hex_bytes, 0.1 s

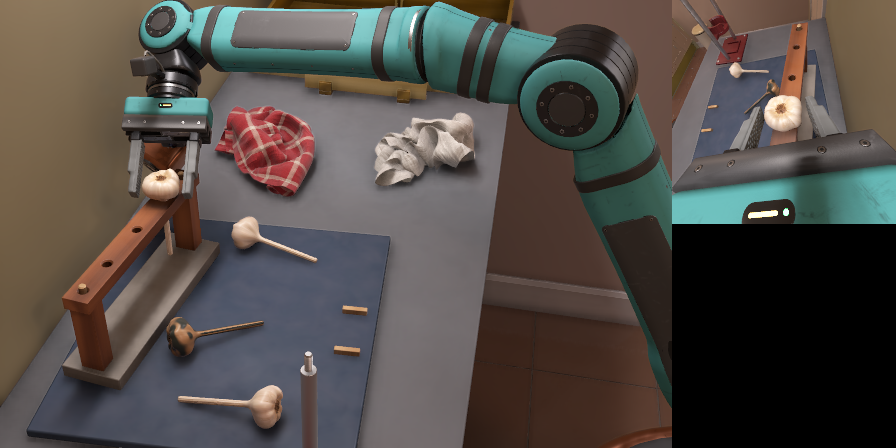R -224 658 987, -3 56 -83, -100 1 5, 59. Camera 822, 0 59 81, 100 0 0

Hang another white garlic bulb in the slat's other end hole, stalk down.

8168057D6800800800777
